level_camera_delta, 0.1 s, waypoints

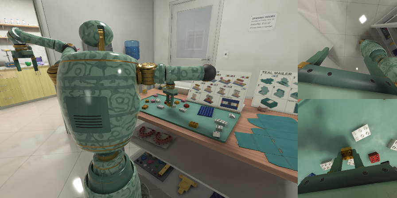R 149 400 988, 0 100 0, -58 0 82, 30. L -814 118 950, 0 100 0, 100 0 -7, 110. Base. Camera 453, -1 34 94, 100 2 0

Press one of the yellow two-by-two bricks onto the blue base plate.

R512493499500516500470 L500500500500500500500 B500500500
